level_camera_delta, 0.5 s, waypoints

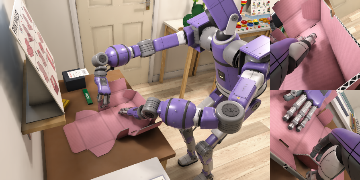R -158 695 829, -27 95 -15, 48 0 -88, 31, tips 15 24 125, 24 70 125, 6 70 126, -10 41 66. L 23 756 742, -3 100 1, 63 3 -78, 32, tips 55 -104 74, 27 -145 96, 4 -157 97, -18 -146 96. Base. Camera 1538, 1 59 81, 100 -2 0

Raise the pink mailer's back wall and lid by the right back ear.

R498500502500499499487t500507500i500494500m500494500r500500500 L505517496493500491483t500500500i500509509m500522522r499506507 B500500500
